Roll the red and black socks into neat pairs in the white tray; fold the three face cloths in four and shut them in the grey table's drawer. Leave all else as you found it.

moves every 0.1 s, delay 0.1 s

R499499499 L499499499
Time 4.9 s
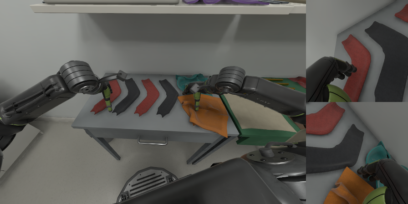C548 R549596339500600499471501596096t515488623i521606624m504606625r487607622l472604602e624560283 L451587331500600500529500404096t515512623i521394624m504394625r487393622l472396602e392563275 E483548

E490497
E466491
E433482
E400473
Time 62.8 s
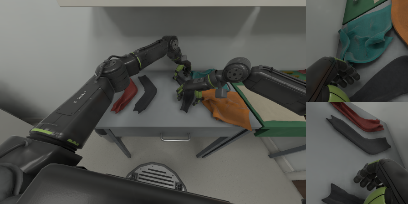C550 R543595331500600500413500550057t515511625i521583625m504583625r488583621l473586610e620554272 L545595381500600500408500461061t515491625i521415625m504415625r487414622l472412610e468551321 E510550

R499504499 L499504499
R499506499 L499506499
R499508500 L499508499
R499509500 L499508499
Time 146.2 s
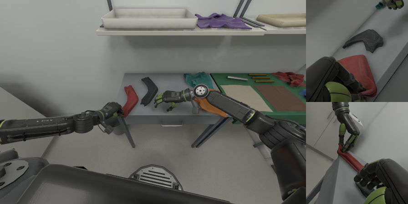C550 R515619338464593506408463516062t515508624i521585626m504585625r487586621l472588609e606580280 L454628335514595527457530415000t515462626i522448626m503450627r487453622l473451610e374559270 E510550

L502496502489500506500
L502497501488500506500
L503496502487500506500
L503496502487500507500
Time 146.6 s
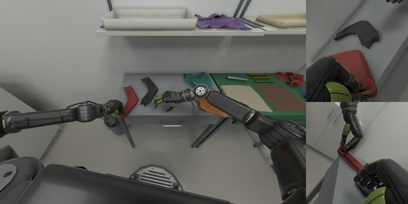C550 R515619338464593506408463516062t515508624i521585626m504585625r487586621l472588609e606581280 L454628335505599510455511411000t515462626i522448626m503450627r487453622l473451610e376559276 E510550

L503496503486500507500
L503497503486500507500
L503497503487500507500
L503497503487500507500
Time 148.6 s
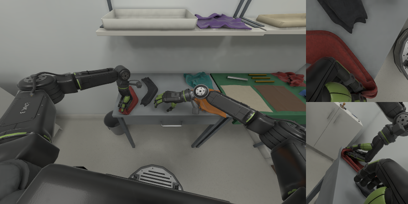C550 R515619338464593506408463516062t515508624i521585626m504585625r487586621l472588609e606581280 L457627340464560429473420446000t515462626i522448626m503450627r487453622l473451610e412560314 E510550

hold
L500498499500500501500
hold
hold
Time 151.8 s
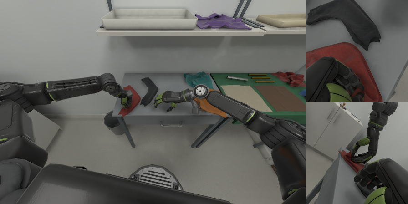C550 R515619338464593506408463516062t515508624i521585626m504585625r487586621l472588609e607580280 L460627346488597477457474414000t516456621i521442624m504440623r487442622l472440610e390559297 E510550

L500499498511500494500t500501501i500501500m500500501l500502500
L499499498510500495500t500502501
L500499498509500495500t500503501i499500500r500501500
L500498498508500496500t500504501i500499500r500499500l500499500
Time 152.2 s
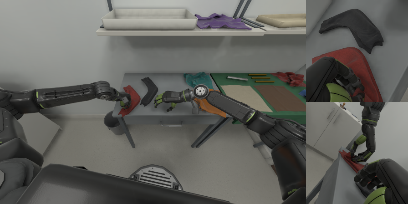C550 R515619338464593506408463516062t515508624i521585626m504585625r487586621l472588609e607580280 L460628346496600492455491411002t516458623i521443625m504440624r487444622l472442610e385560291 E510550

L499496497507500497500t499507502i500497501m500498501r500496500l500496500
L499495497506500497500t499509502i500496501r500494500l500494500
L499493497506500497500t500509501i500495501m500496501r500493500l500493500
L500491496505500497500t500506500l501495500
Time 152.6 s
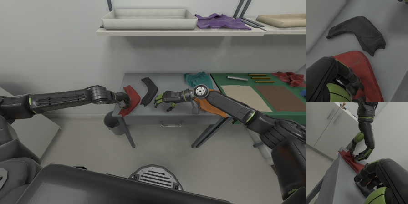C550 R515619338464593506408463516062t515508624i521585626m504585625r487586621l472588609e607580280 L460626345501600502455502411014t515467625i521439626m504438625r487438622l472436610e382560287 E510550

L499489495504500498500t500505500i500496500m500496500r500495500l501495500
L499488495504500499500r500497500
L499488496503500499500
L500492497
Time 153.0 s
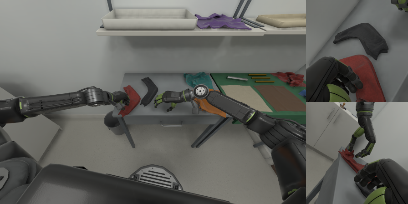C550 R515619338464593506408463516062t515508624i521585626m504585625r487586621l472588609e607580280 L459621344503600507455508411022t515472624i521435626m504434625r487434622l473432610e380559283 E510550

hold
hold
hold
L500502500493500504500t500505500i500496500m500496500r500496500l500496500
L500504501486501507500i500495500m500495500r500495500l500495500
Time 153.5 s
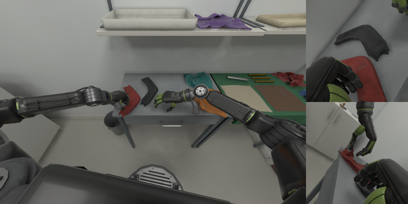C550 R515619338464593506408463516062t515508624i521585626m504585625r487586621l472588609e607580280 L459621344503600506455507411022t515472625i521435626m504434625r487434622l473432610e380559285 E510550

L500504501485502508500t500507500i500493500m500493500r500493500l500493500
L500503500487502507500m500496500r500496500l500496500
L499503499489501506500t500506500i500495500m500495500r500495500l500495500
L499503499491501505500i500496500m500496500r500496500e508496512
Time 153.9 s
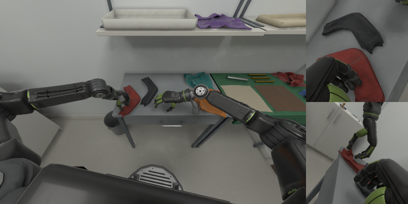C550 R515619338464593506408463516062t515508624i521585626m504585625r487586621l472588609e606580280 L458623344492599485453483413036t515479624i521427626m504427625r487427622l473425610e385558292 E510550

L499503498493501504500l500497500
L498502498i500498500
L497502496
L496502494502500499500i500501500
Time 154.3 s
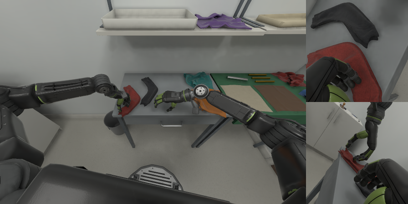C550 R515619338464593506408463516062t515508624i521585626m504585625r487586621l472588609e606580280 L457625343487596477454474415044t515482624i521424626m504424625r487423622l473421610e386557294 E510550

L496501492505500498500i500501500
L496501490506500497500t501498500m500501500r500505500l500503499
L496501490506500496500t500499500i500501500r500501500l500501500
L496501490506500496500r500504500l500503500
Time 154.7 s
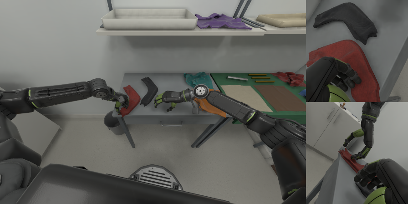C550 R515619338464593506408463516062t515508624i521585626m504585625r487586621l472588609e607580280 L455626340491598483453481414042t515482625i521425626m504424625r487425622l473423609e382558288 E510550

L497501492505500497500t500495499i500504499m500501499r500504500l500505500
L499501494504500498500t500499500i500501500m500501500r500502500l500503500
L500503496501500500500m500501500r500498500l500499500
L500504498t500501500m500499500r500500499l500499500
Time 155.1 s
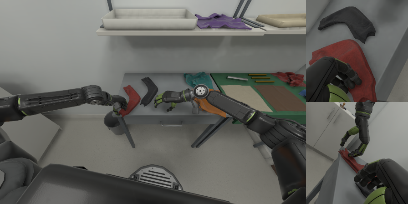C550 R515619338464593506408463516062t515508624i521585626m504585625r487586621l472588609e607580280 L454627337495599490452489413038t515479624i521427625m504425625r487429622l473427609e380558284 E510550

L500504499498500501500m500501500r500498500l500498500
L500503499498500501500i500501500r500499500
L500501497
L500501495
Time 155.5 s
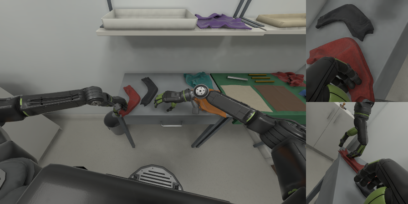C550 R515619338464593506408463516062t515508624i521585626m504585625r487586621l472588609e606580280 L454628337494599488452486413039t515480624i521427625m504426625r487426622l473424609e380558285 E510550

L499501492
L499500490
L498500489
L498501489m500501501
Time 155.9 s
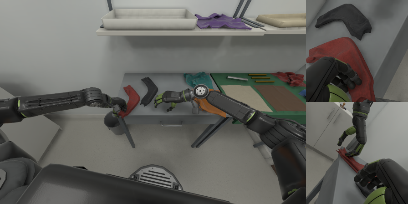C550 R515619338464593506408463516062t515508624i521585626m504585625r487586621l472588609e607580280 L453628334494599488452486413038t515480624i521427625m504426625r487426622l473424609e379558283 E510550

L499501491
L499500492
L499500493502500499500
L499499495505500498500
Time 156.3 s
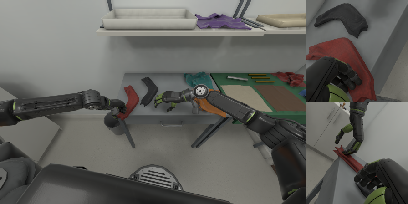C550 R515619338464593506408463516062t515508624i521585626m504585625r487586621l472588609e606580280 L453628332494599489452487413038t515480624i521427625m504427626r487426622l473424609e378558280 E510550

L499499496507500496500m500499500
L499498496509500495500
L499498496510500495500
L499499497510500495500
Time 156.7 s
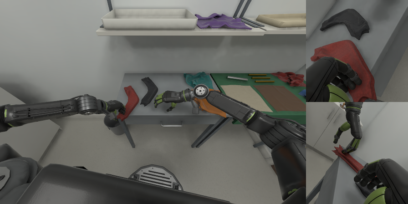C550 R515619338464593506408463516062t515508624i521585626m504585625r487586621l472588609e607580280 L452628331500600500452500412038t515480624i521427626m504427626r487426622l473424609e375558274 E510550

L500500498510500494500
L500500498510500494500i500499500
L500501498510500495500
L500501498510500495500t500501501m500499500r500499500l500499500
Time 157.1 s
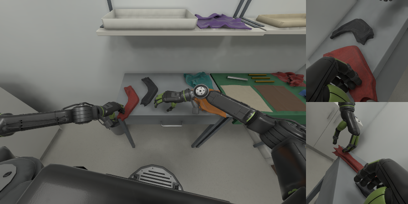C550 R515619338464593506408463516062t515508624i521585626m504585625r487586621l472588609e607580280 L452629331509598517453519414038t515480624i521426626m504427626r487426622l473424609e373557269 E510550

L500502498510500495500
L499503498510500495500t500502500i500499500m500498499r500498500l500498500
L499504498511500494500
L500504497511500494500i500498500l500498500
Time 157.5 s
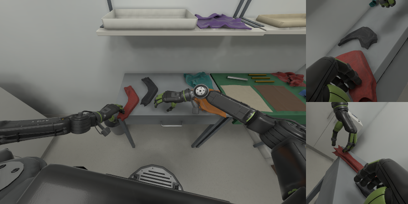C550 R515619338464593506408463516062t515508624i521585626m504585625r487586621l472588609e607580281 L452630331517594531455535418041t515481624i521425626m504425625r487424622l473423609e372557266 E510550

L500505497511500494500m500499500r500499500
L501504498511500494500
L501502499507501496500
hold
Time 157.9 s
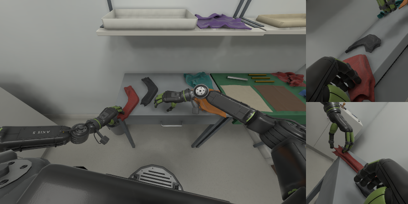C550 R515619338464593506408463516062t515508624i521585626m504585625r487586621l472588609e607580281 L452632330524587543459549423043t515482624i521424626m504424625r487424622l472421609e373559266 E510550

L501499500501500500500
hold
hold
L501499500504500498500i500501500r500504500l500504500
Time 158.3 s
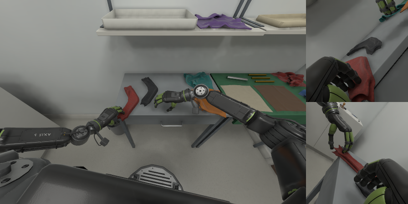C550 R515619338464593506408463516062t515508624i521585626m504585625r487586621l472588609e607580281 L452632331524586544459550424043t515482624i521424626m504424625r487424622l472421609e373560266 E510550

L501499500509500496500t501495500i500503500m500501500r500506500l500506500
L502500500510500495500t500495500i500505500m500504500r500504500l500503500
L502500501509500495500i500506500r500504500l500504500
L502500501507500496500t500496500i500505500m500504500
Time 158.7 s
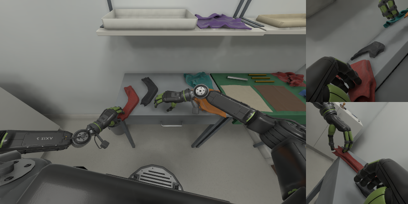C550 R515619338464593506408463516062t515508624i521585626m504585625r487586621l472588609e607580281 L453632332529579554462561431036t515478624i521428626m504426625r487429622l472426610e373563267 E510550

L502500501505500497500t500496500i500505500m500504500r500505500l500504500
L502499501504500498500t500496500m500504500r500503500l500503500
L501499501503500499500t500496500i500505500m500504500r500504500l500505500
L502498501500500500500t500496500m500504500r500503500
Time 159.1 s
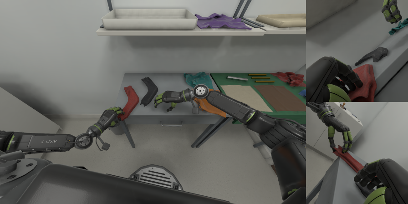C550 R515619338464593506408463516062t515508624i521585626m504585625r487586621l472588609e607580280 L453632333533573560465568436026t515473624i521434626m504432625r487433622l472431610e374565269 E510550

L502497501498500501500t500496500i500505500m500504500r500504500l500505500
L502496502497500502500t500496500m500504500r500503500
L502496502496500502500t500496500i500504500m500504500r500504500l500504500
L502496501496500503500t500496500m500504500r500503500
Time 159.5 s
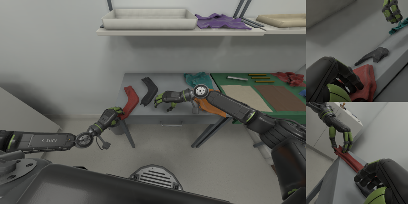C550 R515619338464593506408463516062t515508624i521585626m504585625r487586621l472588609e607580280 L454632334531576557463565433017t515469624i521438626m504436625r487437622l472436610e374564269 E510550

L502496500496500503500t500496500i500504500m500504500r500504500l500504500
L501497500497500502500t500496500m500505500
L501497500498500501500t500496499i500504499m500501500r500506500l500506500
Lt500499500i500501499m500502500r500501500l501500500
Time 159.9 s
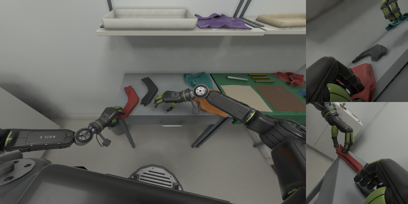C550 R515619338464593506408463516062t515508624i521585626m504585625r487586621l472588609e607580281 L454631334529580552461560430008t515464624i521442626m504441625r487442622l472441610e373562268 E510550

Lt500496499i500504499r500506500l501505500
Lt500492498i500505499m500502499r500504500
Lt501488496i500508498m500503499
Lt501488496i499508498
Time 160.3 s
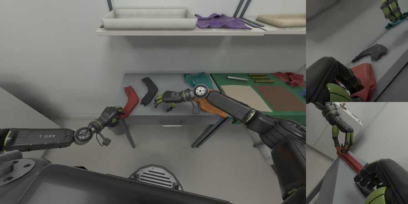C550 R515619338464593506408463516062t515508624i521585626m504585625r487586621l472588609e607580281 L454631334529580552461560430002t515461624i521444626m504443625r487448622l473446610e373562268 E510550

Li499508497m500503499r500501500l500501500
Lt501488496r500501500l500501500
Li500509497m500503499l500502500
Lr500501500
hold
Lr500501500
hold
L500499499499500501500t501489496i499508497
Lt500495498i499504498m500501500r500497500l499496500
